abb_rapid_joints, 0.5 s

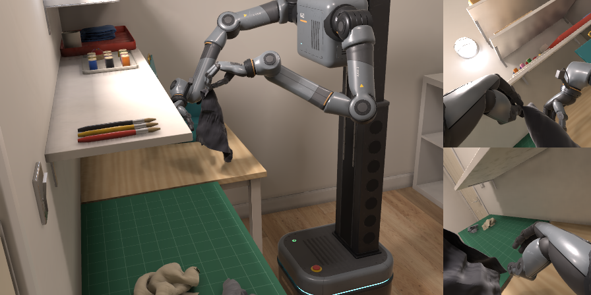R joints 81 28 -124 62 54 30 110, 656 64 960, -32 74 -59, 92 39 -1, 30, tips 17 23 123, 26 70 125, 6 70 124, -15 70 121. L joints 2 30 -29 131 -13 -45 39, 558 106 1122, 64 -19 -74, -71 20 -67, 0, tips 15 -46 121, 24 -55 124, 6 -55 123, -13 -50 121. Torso joints 758. Base. Camera 970 1757 1581, -24 -90 -38, -96 28 -6
T_ROB_R: MoveAbsJ [81.0,28.1,-123.6,61.6,53.5,30.4,110.1], vmax, fine, tool0;
T_ROB_R: g_MoveTo 30.4;
T_ROB_R: Set_thumb [16.8,23.2,123.5];
T_ROB_R: Set_index [25.6,70.1,124.8];
T_ROB_R: Set_middle [5.6,70.2,124.4];
T_ROB_R: Set_ring [-14.6,69.9,121.3];
T_ROB_L: MoveAbsJ [1.6,29.7,-28.7,130.9,-12.9,-44.5,39.1], vmax, fine, tool0;
T_ROB_L: g_MoveTo 0.0;
T_ROB_L: Set_thumb [15.4,-45.8,120.6];
T_ROB_L: Set_index [24.2,-55.3,124.1];
T_ROB_L: Set_middle [5.6,-54.5,123.4];
T_ROB_L: Set_ring [-12.9,-50.5,120.8];
Set_torso [757.7];
Set_base [0.0,0.0,0.0];

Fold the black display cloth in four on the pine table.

T_ROB_R: MoveAbsJ [80.1,28.2,-122.4,62.5,53.8,29.1,108.5], vmax, fine, tool0;
T_ROB_R: g_MoveTo 30.5;
T_ROB_R: Set_thumb [16.8,23.7,123.4];
T_ROB_R: Set_index [25.9,70.5,124.7];
T_ROB_R: Set_middle [5.6,70.1,124.4];
T_ROB_R: Set_ring [-14.8,70.4,121.3];
T_ROB_L: Set_thumb [19.4,-62.8,112.6];
T_ROB_L: Set_index [23.3,-41.7,118.2];
T_ROB_L: Set_middle [5.6,-49.3,121.2];
T_ROB_L: Set_ring [-13.0,-50.4,120.8];
Set_base [0.1,0.0,0.0];
